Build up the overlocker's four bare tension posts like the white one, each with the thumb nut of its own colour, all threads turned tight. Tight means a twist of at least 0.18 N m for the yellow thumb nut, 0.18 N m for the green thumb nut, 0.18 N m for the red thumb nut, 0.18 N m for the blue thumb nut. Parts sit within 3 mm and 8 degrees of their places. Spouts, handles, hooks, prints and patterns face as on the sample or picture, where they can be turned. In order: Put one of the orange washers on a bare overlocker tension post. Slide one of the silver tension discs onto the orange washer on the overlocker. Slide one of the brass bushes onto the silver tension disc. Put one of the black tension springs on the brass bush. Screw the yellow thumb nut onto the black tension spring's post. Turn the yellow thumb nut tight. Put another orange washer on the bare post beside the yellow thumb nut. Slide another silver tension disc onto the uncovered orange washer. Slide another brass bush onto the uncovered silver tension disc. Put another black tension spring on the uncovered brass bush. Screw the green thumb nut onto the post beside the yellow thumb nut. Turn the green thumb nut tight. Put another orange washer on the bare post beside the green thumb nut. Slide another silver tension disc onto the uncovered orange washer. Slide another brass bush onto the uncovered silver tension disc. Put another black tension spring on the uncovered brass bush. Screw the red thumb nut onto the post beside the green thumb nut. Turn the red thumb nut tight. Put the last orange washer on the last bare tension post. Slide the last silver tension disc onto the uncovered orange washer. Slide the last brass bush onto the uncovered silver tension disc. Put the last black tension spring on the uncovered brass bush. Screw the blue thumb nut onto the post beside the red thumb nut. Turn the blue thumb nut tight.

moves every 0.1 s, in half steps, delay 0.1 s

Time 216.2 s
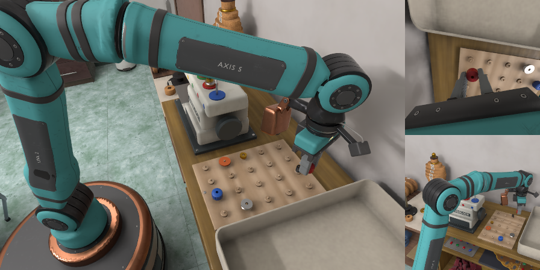C542 R554611350500600500425500433025

R427392575500452500500
R421400582500450500500
R418406585500450500500
R413412589500450500500
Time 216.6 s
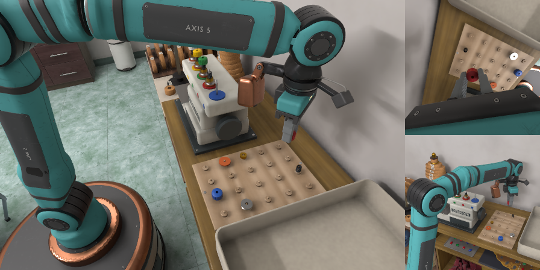C542 R542595363500600500446500416025

R411416589501450502500
R408422593501450502500
R409428595501450502500
R405432596500450500500
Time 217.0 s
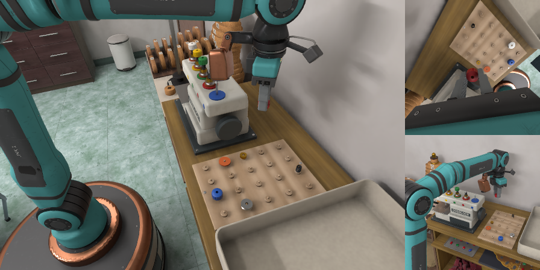C542 R528582377500600499471499404025

R404436599502450499500
R402444599502450499500
R401452602501452502500
R404466599501458502500
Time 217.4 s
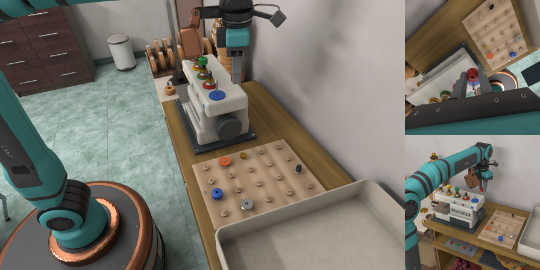C542 R513573393500600500499500400025

R412482591501466502500
R431500569502478499500
R454514544502488499500
R476514521
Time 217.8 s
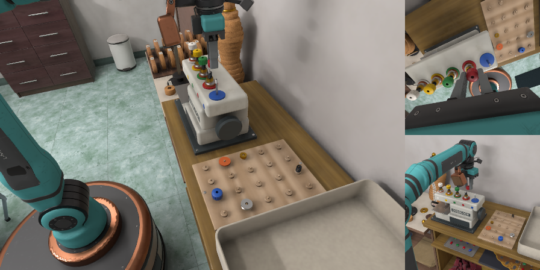C542 R501572405501600500514500401025

R490508508501498502500
hold
hold
R498498501
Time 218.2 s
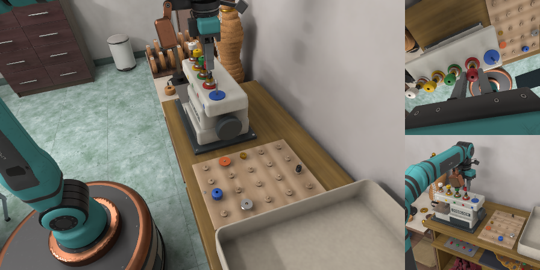C542 R500573407500600500515500401025

hold
R498500501
R497504499
R497508499
R497510499
R498510501
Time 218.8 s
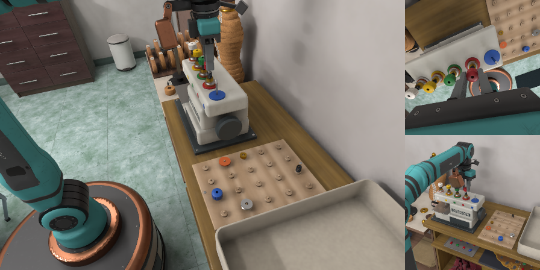C542 R500575406500600500515500401025

R498510501
R498508501500522500500
R497504499500564500500
R498502501500604500500
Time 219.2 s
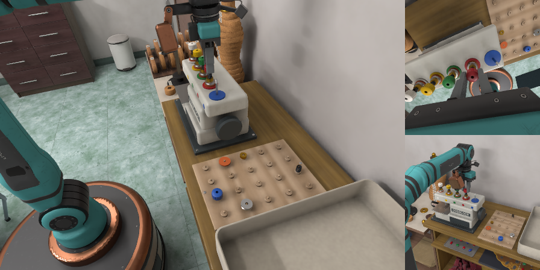C542 R500576406500600500509500400025

R498502501500632500500
R498502501500644500500
R498502501500648500500
R498502501500650500500
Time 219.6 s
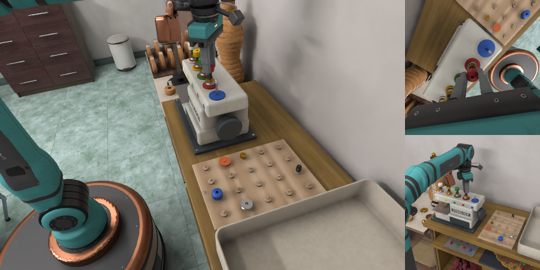C542 R500576406500600500443500418025

R498502501500652500500
R498502501500652500500
R498502501500652500500
R498500501500652500500
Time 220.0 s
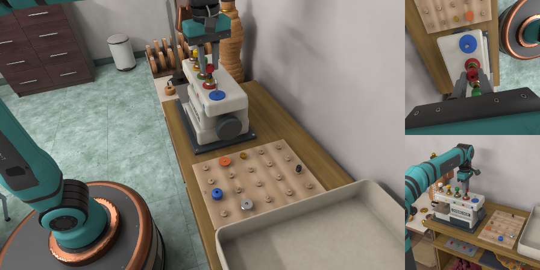C542 R500576406500600500401500487025

R498500501500652500500
R498500501500652500500
R498500501500652500500
R498500501500652500500
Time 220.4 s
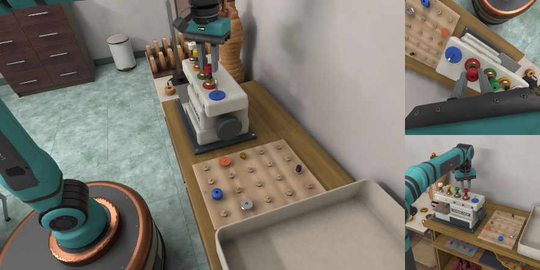C542 R500576406500600500424500565025

R498500501500652500500
R498500501500650500500
R498500501500650500500
R500500500500652500500
